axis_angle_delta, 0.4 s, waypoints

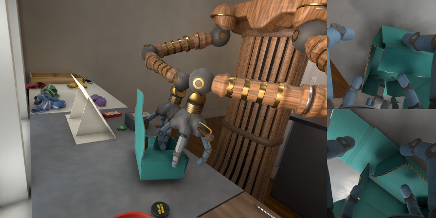R 570 -64 932, 21 -10 -97, 46 89 1, 135, tips 0 -77 179, 60 0 179, 0 77 179, -80 0 179. L 625 140 969, 1 -16 -99, 80 60 -9, 123, tips 0 65 178, 77 0 179, 0 -78 179, -65 0 178. Base. Camera 1061 598 1323, -57 -77 -29, -82 56 11

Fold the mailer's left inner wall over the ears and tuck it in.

right position: 0.0 0.0 -0.1; rotation: 0.51 0.76 0.39 1.2; gripper: 13.6; thumb: 0.0 0.0 0.0; index: 0.0 0.0 0.0; middle: 0.0 0.0 0.0; ring: 0.3 0.1 0.1
left position: 1.8 -0.4 -0.5; rotation: -0.90 0.10 -0.43 5.8; gripper: 10.7; thumb: 0.0 0.1 0.1; index: -1.8 0.0 0.0; middle: 0.0 1.9 0.0; ring: -0.1 0.1 0.1
base: 0.0 0.0 0.0
